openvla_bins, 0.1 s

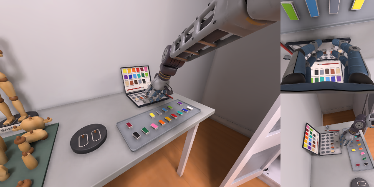R 77 23 551, -23 68 70, -89 15 -43, 25, tips 18 -21 147, 18 20 147, -18 20 146, -18 -20 147. Base. Head 18 24. Camera 303, 0 -92 -40

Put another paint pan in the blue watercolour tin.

131 134 115 128 131 126 51 128 128 128 128 128 128 128 128 128 128 128 128 128 128 128 128 128
